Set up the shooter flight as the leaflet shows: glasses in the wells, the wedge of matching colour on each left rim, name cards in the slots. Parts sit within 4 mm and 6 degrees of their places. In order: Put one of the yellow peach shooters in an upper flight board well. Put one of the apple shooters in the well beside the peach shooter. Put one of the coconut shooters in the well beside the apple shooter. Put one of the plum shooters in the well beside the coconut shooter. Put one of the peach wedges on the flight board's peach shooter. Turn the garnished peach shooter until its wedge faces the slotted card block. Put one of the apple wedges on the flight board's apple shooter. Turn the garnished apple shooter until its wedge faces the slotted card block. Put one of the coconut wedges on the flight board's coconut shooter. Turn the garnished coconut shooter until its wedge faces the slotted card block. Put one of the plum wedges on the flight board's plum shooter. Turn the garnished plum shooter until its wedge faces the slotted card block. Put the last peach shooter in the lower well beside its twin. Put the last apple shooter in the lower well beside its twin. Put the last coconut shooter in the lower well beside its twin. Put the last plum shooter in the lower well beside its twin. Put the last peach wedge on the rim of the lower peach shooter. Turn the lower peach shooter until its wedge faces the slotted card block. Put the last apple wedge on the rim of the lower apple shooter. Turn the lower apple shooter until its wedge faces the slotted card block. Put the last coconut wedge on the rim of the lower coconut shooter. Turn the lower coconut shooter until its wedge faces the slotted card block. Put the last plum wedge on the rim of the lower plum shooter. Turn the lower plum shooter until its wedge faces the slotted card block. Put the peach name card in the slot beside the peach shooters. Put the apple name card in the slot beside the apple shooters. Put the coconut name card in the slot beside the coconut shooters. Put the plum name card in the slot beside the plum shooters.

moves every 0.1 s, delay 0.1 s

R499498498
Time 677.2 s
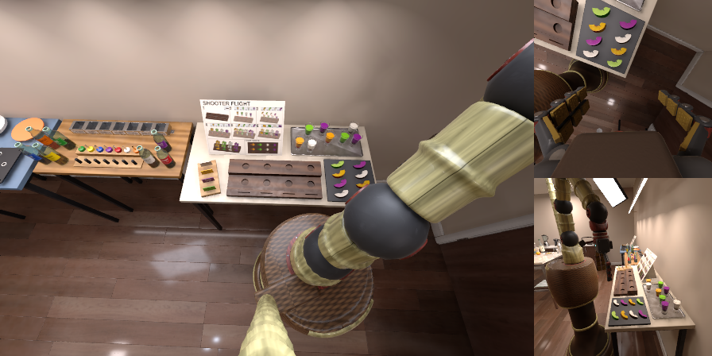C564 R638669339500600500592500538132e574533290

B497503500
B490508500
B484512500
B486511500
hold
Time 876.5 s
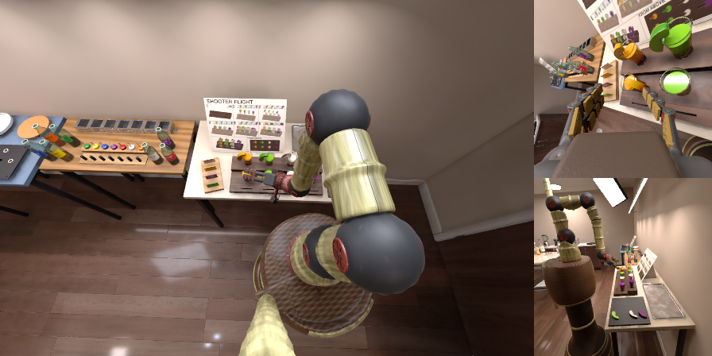C564 R485710357435565539576559528078e533563308

R499461501501466473500
R496467505501469475500
R492476509501473478500
R489495512501475479500
R488512512500476480500
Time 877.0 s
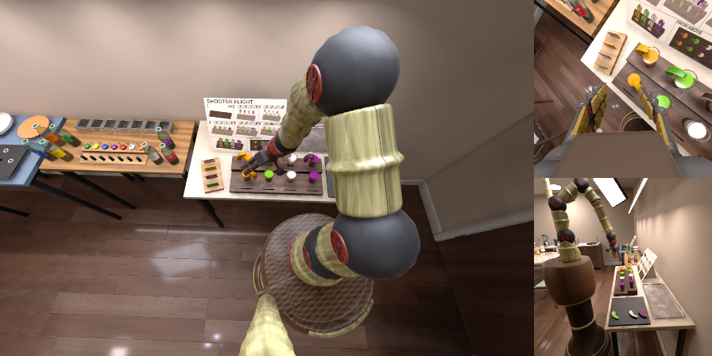C564 R482697360458590510567523570064e525541308

R488520511500477482500
R491521509501480484500
R493521505502481485500
R494522504502481486500
R494527505501482486500
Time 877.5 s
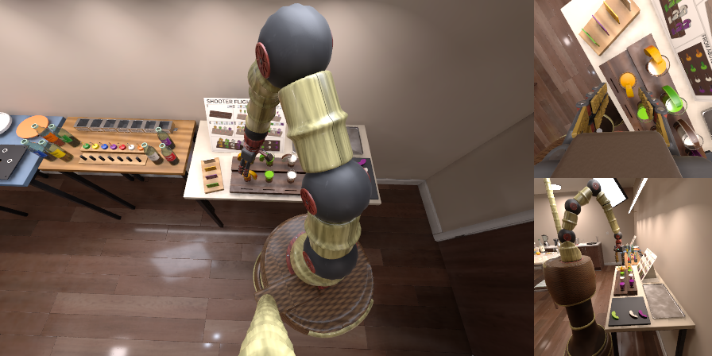C564 R477710363487599500539505592064e508546322

R495530505501483486500
R498523504501489491500
R500512501
hold
R503499498
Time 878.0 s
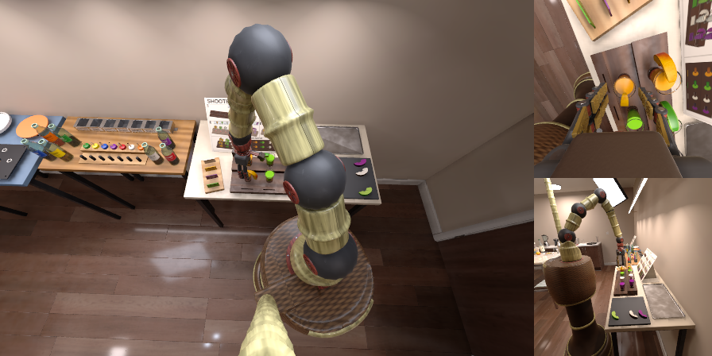C564 R476720365500600499524501597064e499555328

hold
hold
hold
hold
R502502502
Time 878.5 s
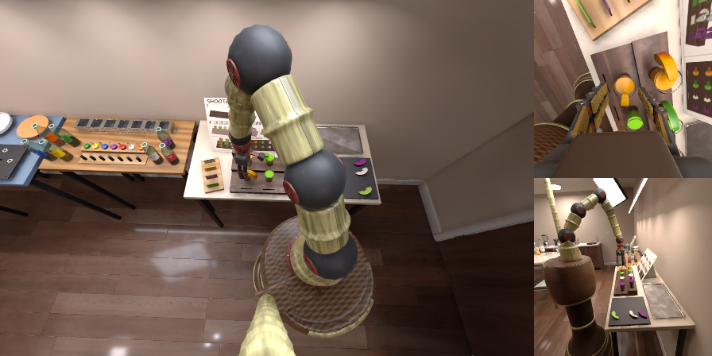C564 R476720365500600500524500597064e498555329

R502505504
R501508503
R500509501
R501511499
R501511499
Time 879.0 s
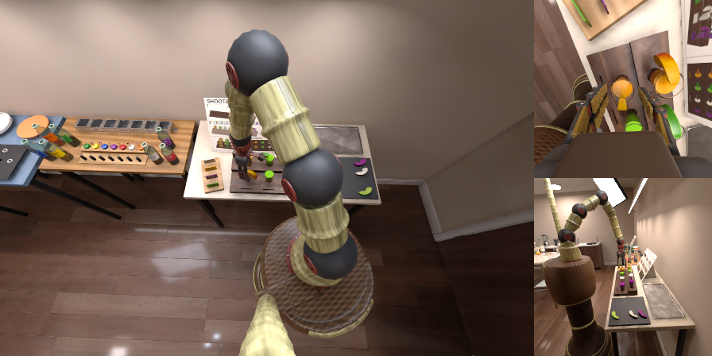C564 R476726367500600500524500597064e496559332

R502509498
R502505499
hold
hold
R501498500500500500478
hold
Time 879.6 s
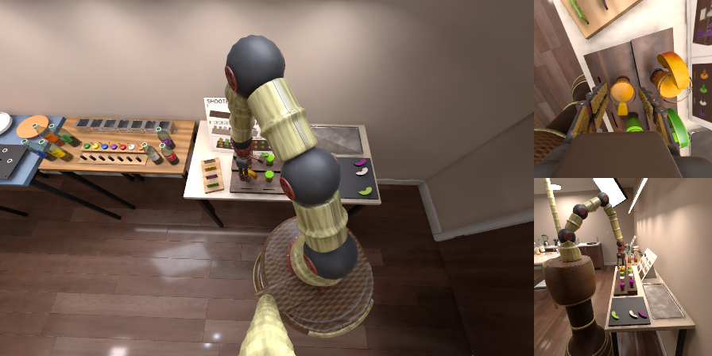C564 R476729366500600499524500597064e496562333

R501499499
R501499499
hold
hold
hold
